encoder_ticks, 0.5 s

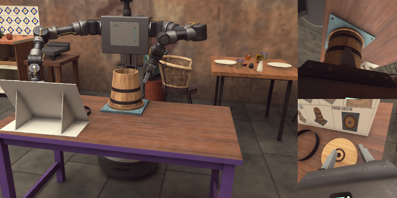R joints 84 54 -124 78 -5 4 -88, 669 -420 813, 62 33 -71, 47 -88 0, 67. L joints 94 49 -102 123 -60 0 84, 454 212 917, 7 -37 -93, 98 20 0, 0. Torso joints 720. Base. Camera 2126 506 1380, -93 -15 -33, -16 99 2
2998,2662,632,2930,1986,2097,1043,67,3117,2610,892,3447,1369,2047,3006,0,720,0,0,2048

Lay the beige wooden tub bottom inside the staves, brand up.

2958,2645,639,2900,2019,2097,1038,67,3117,2611,892,3447,1369,2047,3006,0,720,0,0,2048
